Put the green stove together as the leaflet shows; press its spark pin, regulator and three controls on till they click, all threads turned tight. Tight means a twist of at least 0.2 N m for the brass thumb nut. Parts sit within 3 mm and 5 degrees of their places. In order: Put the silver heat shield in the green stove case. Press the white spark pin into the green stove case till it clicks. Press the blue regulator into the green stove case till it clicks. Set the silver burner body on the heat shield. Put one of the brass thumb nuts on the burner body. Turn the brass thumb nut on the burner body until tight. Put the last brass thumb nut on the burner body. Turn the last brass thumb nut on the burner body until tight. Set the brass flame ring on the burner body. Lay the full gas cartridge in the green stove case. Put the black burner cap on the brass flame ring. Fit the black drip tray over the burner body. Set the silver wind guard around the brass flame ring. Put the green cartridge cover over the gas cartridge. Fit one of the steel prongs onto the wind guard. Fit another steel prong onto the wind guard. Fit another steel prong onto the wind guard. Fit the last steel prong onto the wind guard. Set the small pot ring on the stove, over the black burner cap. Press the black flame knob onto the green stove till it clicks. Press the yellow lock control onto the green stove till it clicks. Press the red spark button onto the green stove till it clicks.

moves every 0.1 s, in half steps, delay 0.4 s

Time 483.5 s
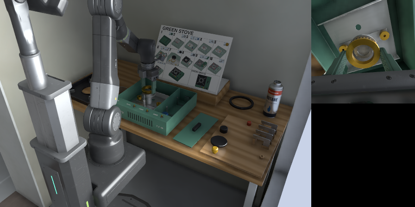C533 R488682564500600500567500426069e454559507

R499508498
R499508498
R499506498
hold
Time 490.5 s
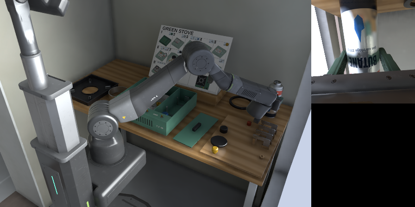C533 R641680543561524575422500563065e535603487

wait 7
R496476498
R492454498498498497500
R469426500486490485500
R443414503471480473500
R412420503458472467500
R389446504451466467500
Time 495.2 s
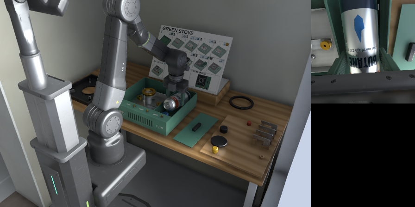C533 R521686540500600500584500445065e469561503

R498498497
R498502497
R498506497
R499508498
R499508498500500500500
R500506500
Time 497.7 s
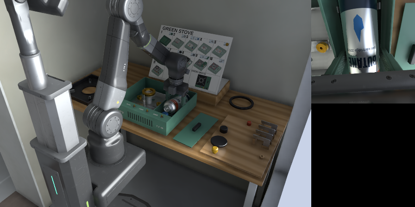C533 R521690539500600500584500445071e470561504

R464486447
R470488455
R479492466
R488496481
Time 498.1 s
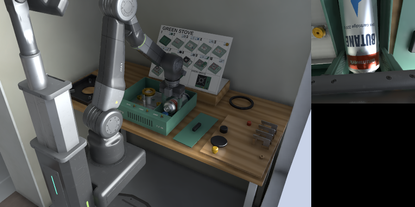C533 R514688529500600500584500445071e464558496

hold
hold
R500498500500500500460
R500498500500500500460
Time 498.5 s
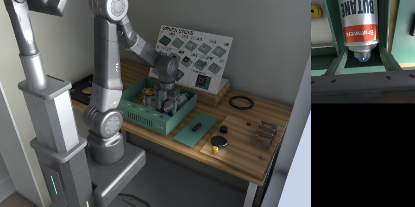C533 R510686522500600500584500445071e459556490

R500500500500500500460
hold
R498500501500500500471
hold
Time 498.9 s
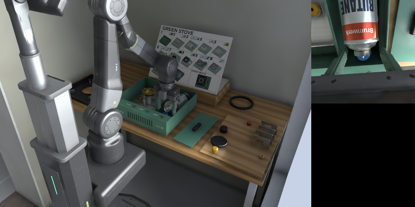C533 R510686522500600500584500445071e459556490

hold
R499498498
hold
hold
hold
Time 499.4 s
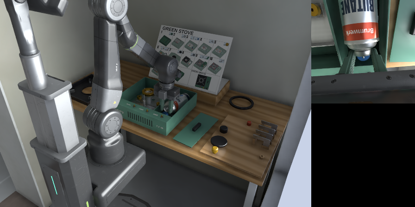C533 R510686522500600500583500445034e459556490

hold
R504498507
R507498512
R510504515
R507514512
R504522507
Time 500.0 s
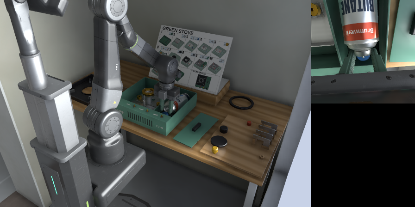C533 R510686522500600500584500445033e459556491

R500524500
R498522501
R498520501
hold
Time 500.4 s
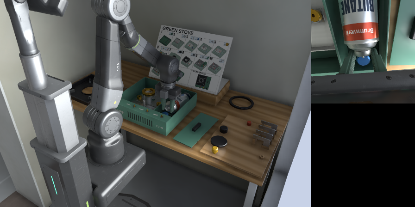C533 R511688524500600500584500445033e462557494

R499504498
hold
hold
hold
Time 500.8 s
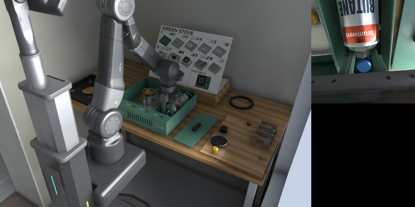C533 R511693525500600500583500445033e465559497

R499502498
R499508498
R500510500
R500510500
R500510500
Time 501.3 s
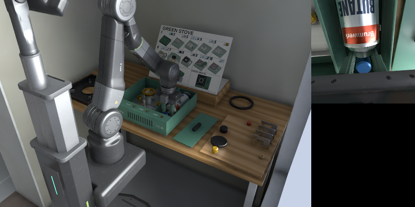C533 R511693525500600500584500445033e465559498

R499510498
R499506498
hold
hold
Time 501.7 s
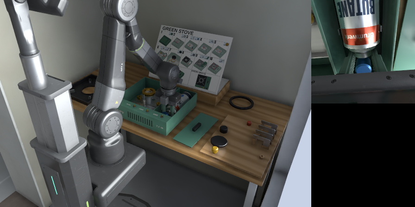C533 R511695525500600500583500445033e467559500

R500500500500500500510
hold
hold
hold
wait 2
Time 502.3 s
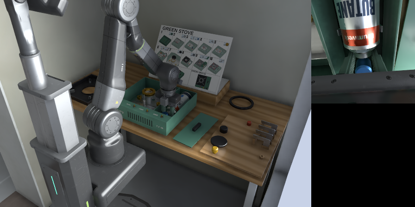C533 R511696525500600500583500445033e468560500

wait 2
R499482498
R499460498
R499426498
R504404495
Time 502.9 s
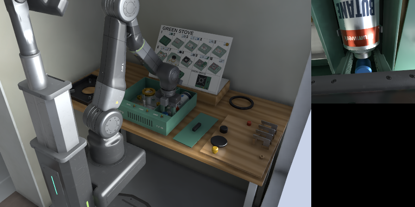C533 R512696525500600500583500445043e468560500

R533418474
R566454451498500501540
R590492436498500501540
R597514429500498500540
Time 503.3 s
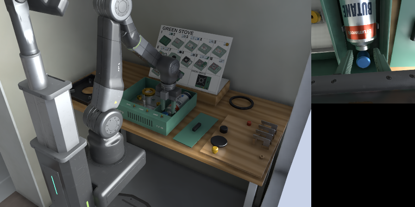C533 R512682524500600500583500445043e458556490

R600524426500498500540
R600526426499500498540
R601526427499500498521
R601526427
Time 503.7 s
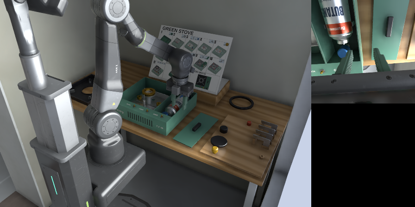C533 R526677514500600500584501445043e461556487

R598526427
R590524432497498499500
R569518447
R545512467499500498500
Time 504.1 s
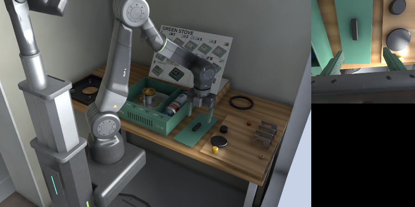C533 R550683497499600501584501446083e482562489

R519506486
R504502495
hold
hold
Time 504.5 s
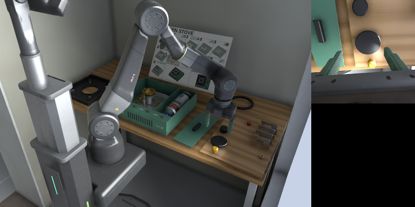C533 R565687486499600500584501446088e495567486

hold
hold
hold
R497500502
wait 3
R497516499
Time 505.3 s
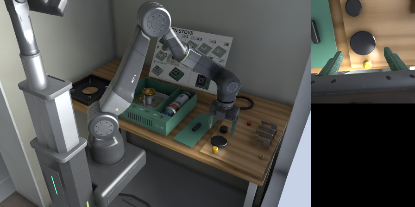C533 R566687485500600500584500446088e496568486

R497534499
R497550499
R499554498
R497548499
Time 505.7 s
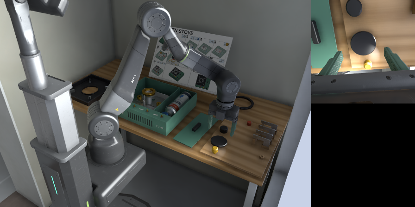C533 R566688485500600500584500446088e497568486

R497538499
R498520501
hold
hold
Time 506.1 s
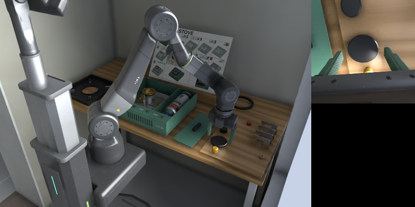C533 R566699485500600500584500446088e503572488

R497498499500500500478
R497498499
hold
hold
hold
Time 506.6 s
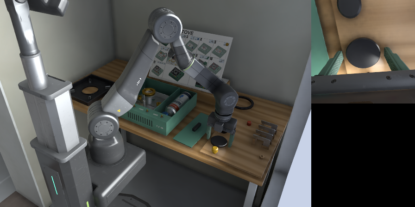C533 R565702485499600500584500446088e505573488

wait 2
R498498501499500498493
R498498501499500498504
hold
R499498498
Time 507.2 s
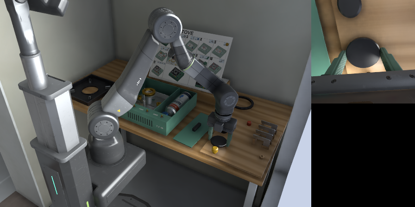C533 R565702485499600500584500446071e505573488

hold
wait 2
R498482501
R495460503
R480434517
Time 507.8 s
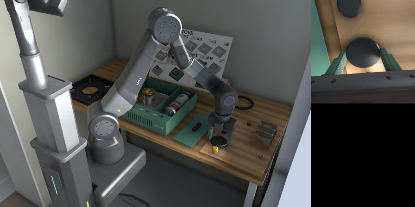C533 R566702485500600500584500446071e505573488

R461418536
R440424559
R425442573
R417462583501500502500
